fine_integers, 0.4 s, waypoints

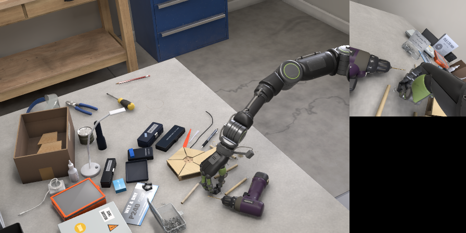R 708 -76 24, 0 7 -100, 100 -1 0, 25, tips 16 28 113, 26 67 113, 6 71 115, -12 46 63, -26 44 57. Camera 1323 1072 1281, -32 -75 -58, -89 46 -10
70828,-7552,2431,-22042,-21720,-755,2507,1627,2778,11306,2590,6685,11299,632,7125,11456,-1230,4620,6264,-2614,4394,5680

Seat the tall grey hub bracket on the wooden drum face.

70821,-7576,2881,-22045,-21720,-755,1007,1708,3368,11187,2577,6600,11313,629,6706,11387,-1230,4615,6069,-2609,4391,5561
